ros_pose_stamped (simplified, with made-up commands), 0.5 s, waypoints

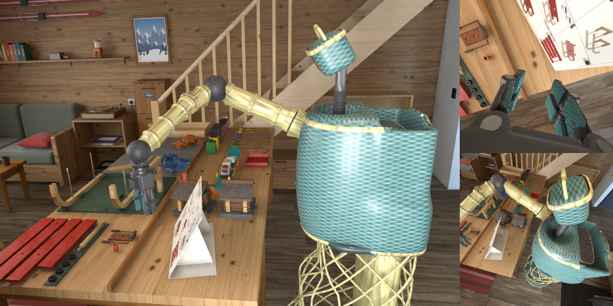R 788 80 288, 0 -1 -100, -79 61 -1, 52. Base. Camera 297 1369 951, 11 -94 -32, -99 -10 -4
pose: {position: {x: 0.7877, y: 0.0805, z: 0.2884}, orientation: {x: 0.439, y: -0.899, z: 0.005, w: 0.001}}
gripper: {position: 0.0518}
base: {forward: 0.0000, left: 0.0000, turn_left: 0.000}

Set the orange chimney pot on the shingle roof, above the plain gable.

pose: {position: {x: 0.9403, y: -0.0043, z: 0.2092}, orientation: {x: 0.585, y: -0.811, z: 0.005, w: 0.001}}
base: {forward: 0.0000, left: 0.0000, turn_left: 0.001}
